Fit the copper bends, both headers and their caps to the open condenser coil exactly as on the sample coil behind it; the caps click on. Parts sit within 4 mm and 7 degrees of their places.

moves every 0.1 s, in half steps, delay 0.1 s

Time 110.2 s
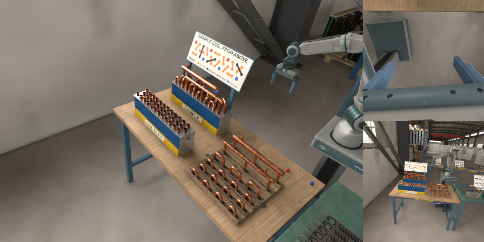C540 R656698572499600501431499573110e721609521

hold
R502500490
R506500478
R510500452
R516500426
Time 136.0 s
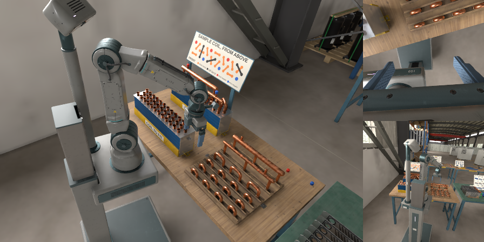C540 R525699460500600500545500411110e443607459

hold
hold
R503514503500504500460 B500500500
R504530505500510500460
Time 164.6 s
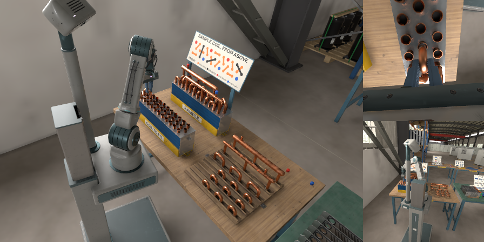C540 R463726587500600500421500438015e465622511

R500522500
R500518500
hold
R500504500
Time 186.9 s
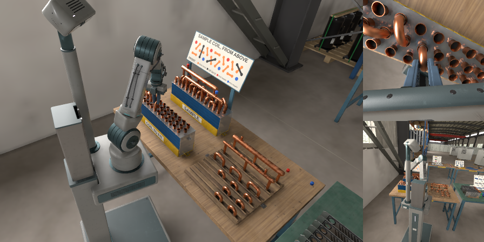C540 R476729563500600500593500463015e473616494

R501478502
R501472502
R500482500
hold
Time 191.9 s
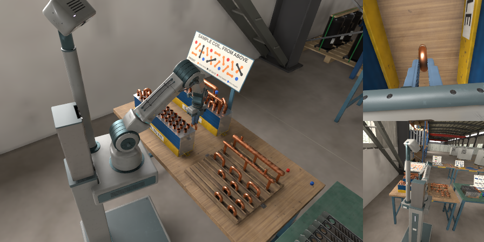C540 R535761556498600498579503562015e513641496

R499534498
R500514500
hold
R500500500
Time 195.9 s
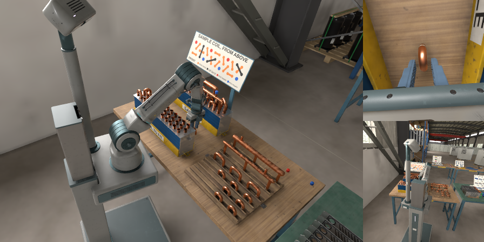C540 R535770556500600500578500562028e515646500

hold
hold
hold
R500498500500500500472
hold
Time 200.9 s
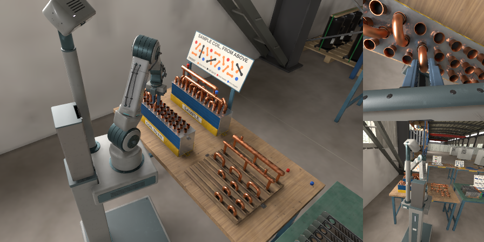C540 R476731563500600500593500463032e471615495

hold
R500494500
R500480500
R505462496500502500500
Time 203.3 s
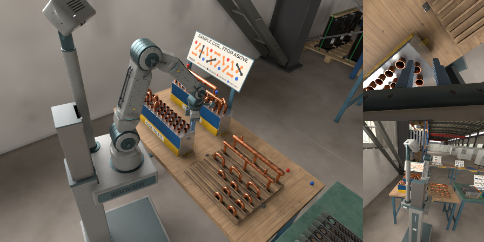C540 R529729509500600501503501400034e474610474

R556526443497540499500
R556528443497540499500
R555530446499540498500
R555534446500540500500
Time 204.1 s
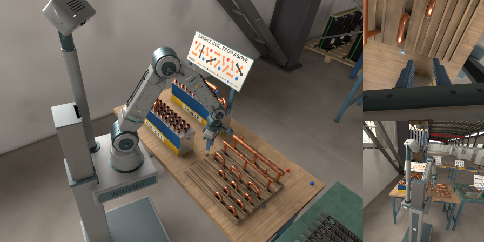C540 R552741487499600500448500415034e492618474

R554536444499538498500
R556542443500536500500
R558556442500532500500
R551572452500524500500
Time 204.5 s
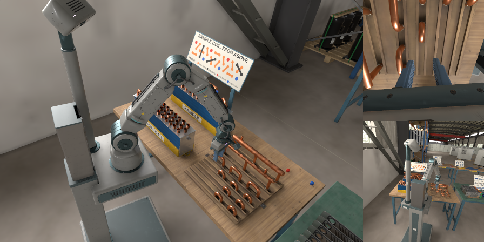C540 R563750475499600500427500431034e503624473

R530580469499514498500
R512574486
R502552499
R500530500
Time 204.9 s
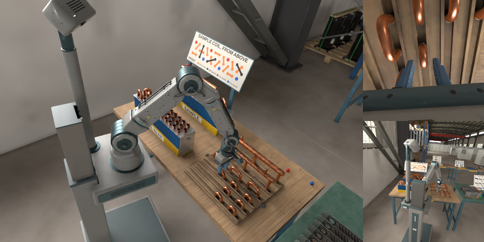C540 R569765470500600500421500438034e516635471

R500512500
hold
R500500500
hold
R500500500500500500466
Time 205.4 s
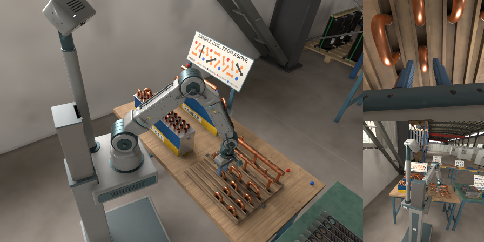C540 R569767470500600500422500438034e518637471

hold
hold
hold
R500494500
R500478500
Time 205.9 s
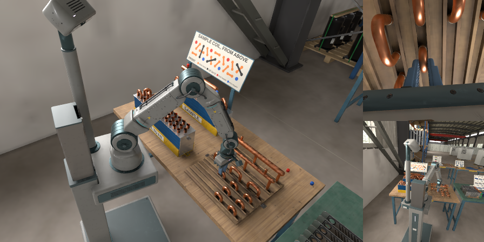C540 R569767470500600500422500438015e518637471

R497456503e475472493
R490428511
R478412525
R460414548
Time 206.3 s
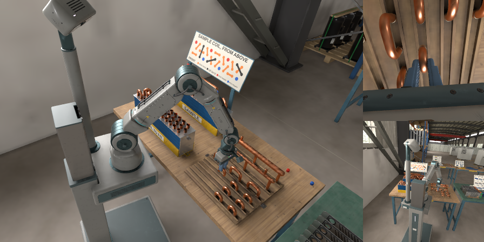C540 R568759470500600500422500438015e513632471

R447426564
R441434571
R440436574
R439438575
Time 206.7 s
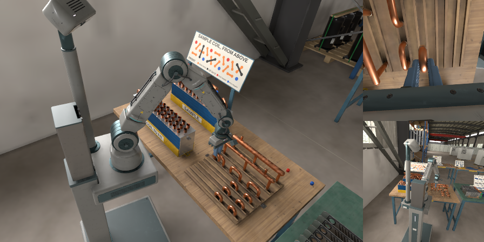C540 R559743482501600500422500438015e498621475

R439438575
R439438575
R439440575
R437444577
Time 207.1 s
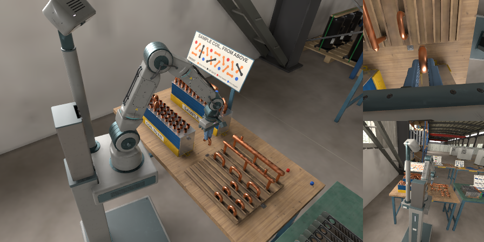C540 R546730497500600500422500438015e483614477

R436452580
R433462581
R430472585
R429482587
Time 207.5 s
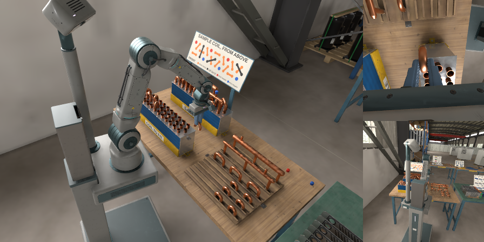C540 R533720513500600500422500438015e471610477

R429488587
R429492587
R427494588500500500500
R427494588
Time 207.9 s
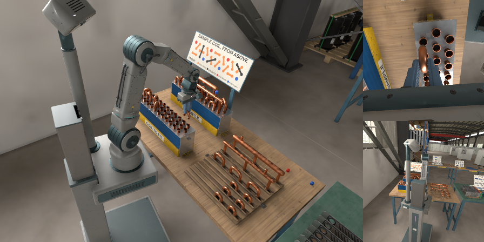C540 R518717531500600500422500438015e466610479

R428492590
R429492587
R431494587
R432498584
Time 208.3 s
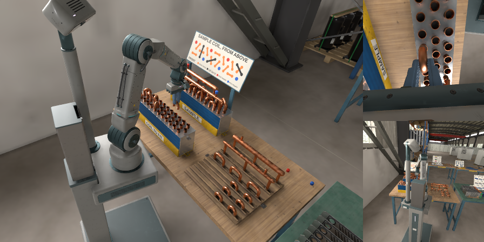C540 R503716550500600500421500438015e465611485

R442510573
R460536548500502500500
R479550527
R491544510
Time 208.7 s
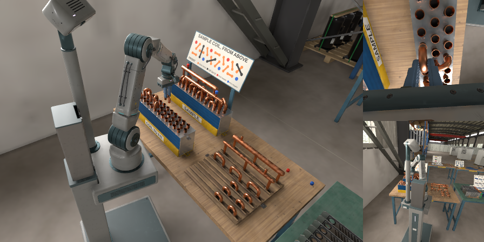C540 R491718564500600500421500438015e465613494

R496528502
hold
hold
hold
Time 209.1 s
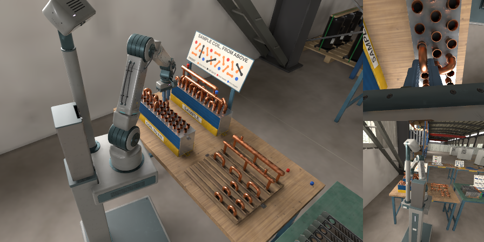C540 R490725565500600500421500439015e466615498

hold
hold
R501506502500498500500
R502512504
R502520504
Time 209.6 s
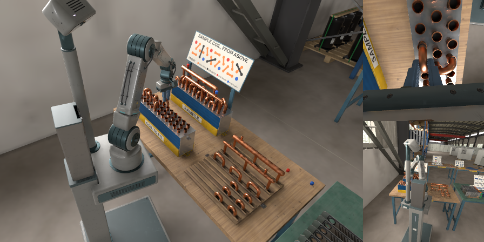C540 R490726565500600500421500438015e466615498

R501522502
R500522500
R500518500
hold
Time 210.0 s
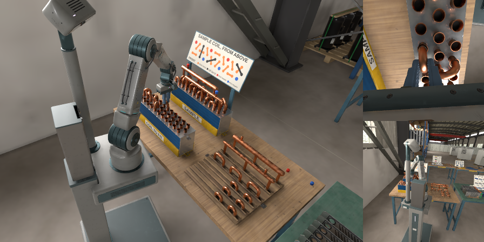C540 R490730566500600500421500438015e467617501

R500504500
hold
hold
R500500500
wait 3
R500500500500500500519
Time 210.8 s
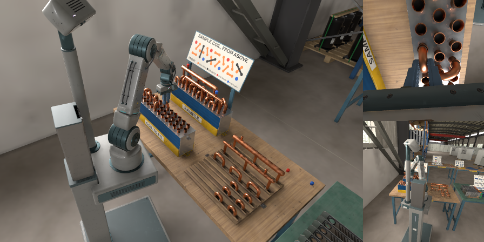C540 R490730566500600500421500438015e467617501

hold
hold
hold
R500494500
R500482500
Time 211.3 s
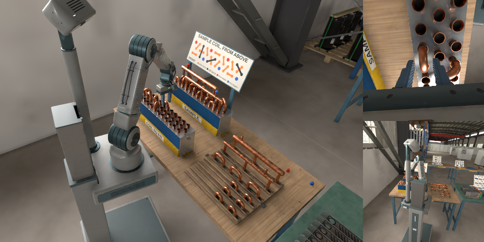C540 R490730566500600500421500438034e467617501

R503464497
R509444485
R518442466
R532464438
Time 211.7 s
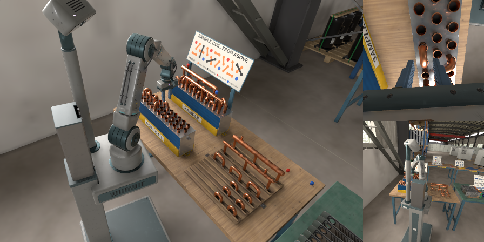C540 R491722564500600500421500438034e466615497

R544494416
R552512403
R553518401
R555518400500500500500
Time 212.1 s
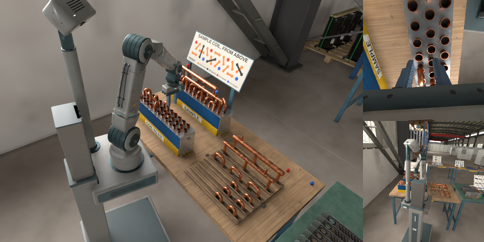C540 R500721547500600500421500438034e464611486

R555518400
R553518401
R553520401
R553520401
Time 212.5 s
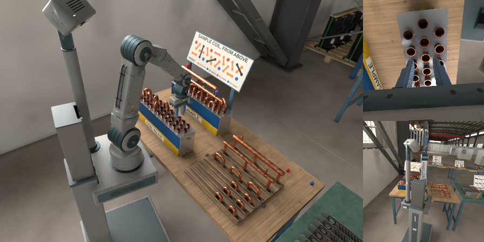C540 R511725527500600500421500438034e465609479

R552520399500500500500
R553520401
R553522401
R554526403
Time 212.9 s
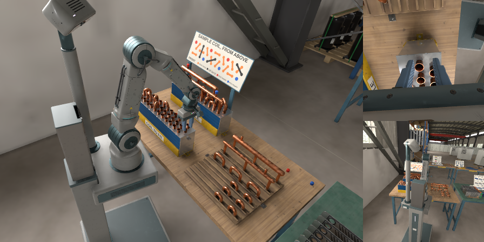C540 R523729506500600500422500438034e467609474

R552530403
R552532403
R552532403
R554532403500500500500
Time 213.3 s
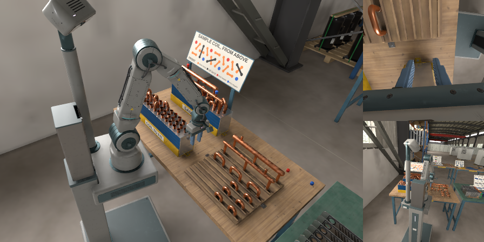C540 R533735486500600500422500438034e475610473

R552532403
R552532403
R552532403
R554532403
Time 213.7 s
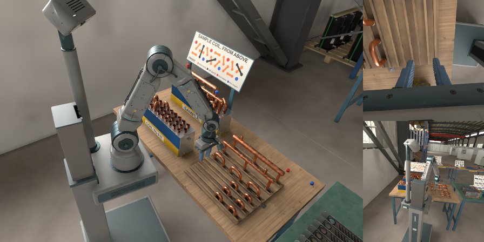C540 R544742466500600500422500438034e487614470

R554532403
R553532405
R550538409
R546552415
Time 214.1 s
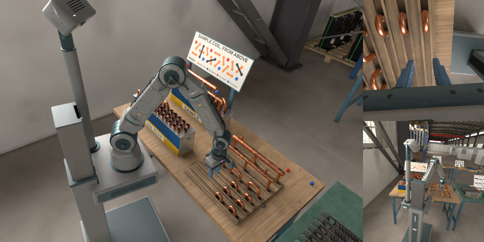C540 R555748447500600500422500438034e500621462

R536564432
R522572460
R509568485
R501552497
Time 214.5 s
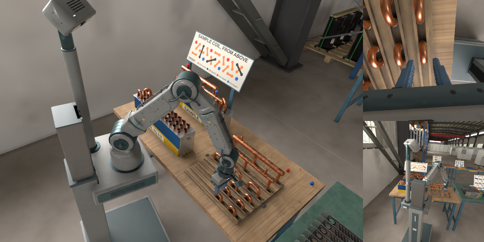C540 R561762435499600500422500438034e512631454

R500530500
R498512501
hold
R500500500
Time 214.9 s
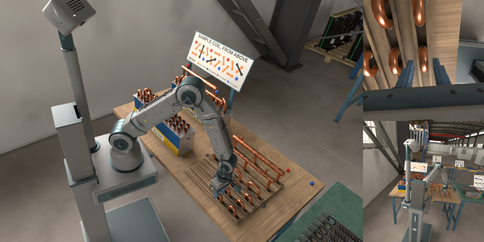C540 R561767435500600500422500438034e517635453

hold
R500500500500500500466
hold
hold
hold
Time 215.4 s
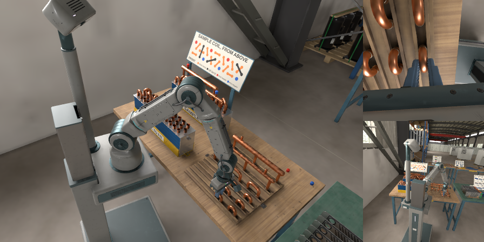C540 R561767435500600500422500438015e517635453

R500494500
R500480500
R498456505
R489428516500498500500
R478416534500494500500
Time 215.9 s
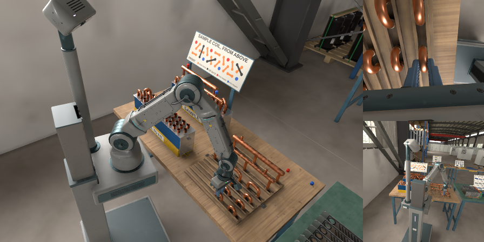C540 R561763435500600500422500438015e514633454

R462424558500488500500
R449442579501482502500
R444452587501478502500
R442454588501474502500
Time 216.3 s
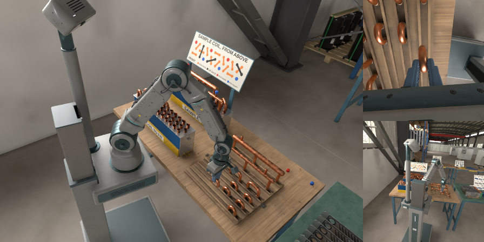C540 R554748445500600500427500432015e501621461

R442456588500474500500
R440456589500474500500
R440456589501474502500
R442456588501474502500
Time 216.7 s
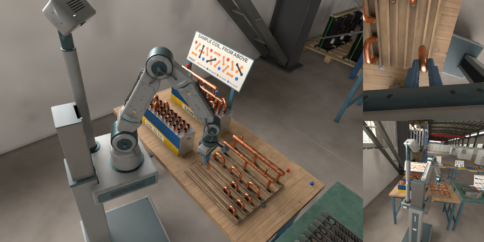C540 R542739464501600500440500420015e485613466

R442456588501474502500
R442456588500476500500
R442456588500476500500
R443460590501474502500
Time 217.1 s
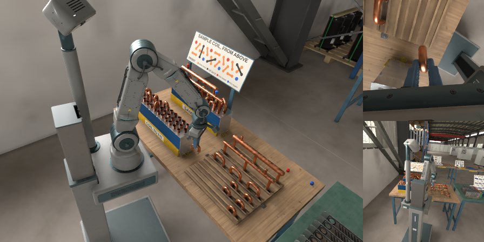C540 R530730482500600500456500410015e470609468

R442464593501474502500
R440470593501474502500
R438476594500474500500
R438482594502474499500
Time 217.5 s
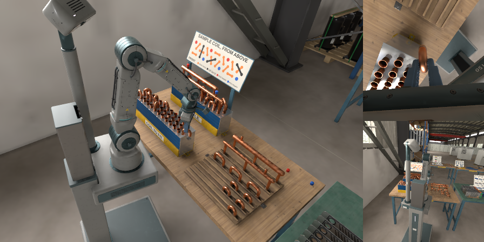C540 R518722501500600499473499404015e460607467

R439484596503474501500
R439486596501474502500
R439488596501474502500
R439488596500476500500
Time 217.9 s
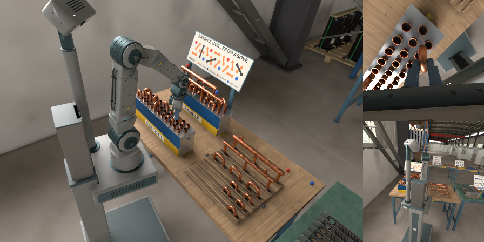C540 R505719520500600500491500400015e457607469

R438486594500476500500
R440488593500476500500
R443492590503482501500
R451506578501488502500
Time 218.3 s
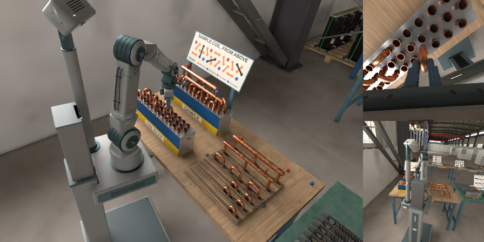C540 R493716540500600499508499400015e459608476

R465532554500494500500
R480548530
R493544509
R498526501
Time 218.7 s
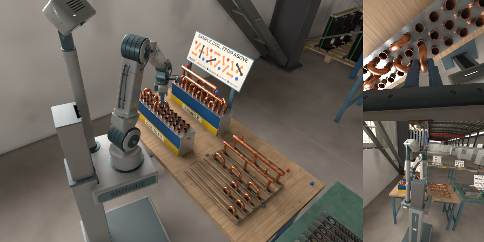C540 R485722552500600499514499401015e464610485

R500512500
R500504500
hold
hold
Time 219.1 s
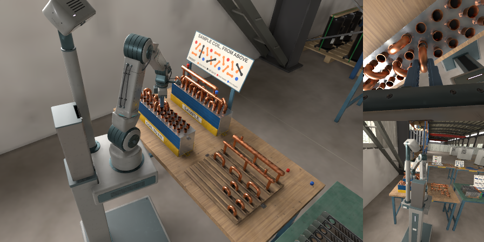C540 R484725552500600500514500401015e465611487

hold
R500504500
R500512500
R500520500500498500500
R499524498
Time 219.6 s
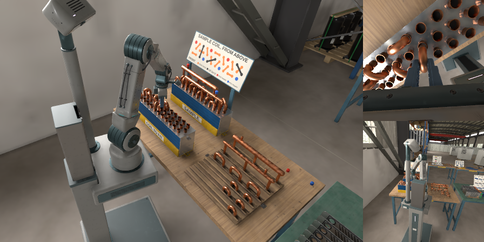C540 R484726552500600500514500401015e465611487

R500520500
R500516500
hold
hold
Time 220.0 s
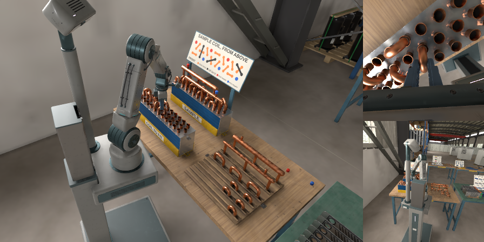C540 R484730552500600500514500401015e467612490

R500500500
hold
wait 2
R500500500500500500519
hold
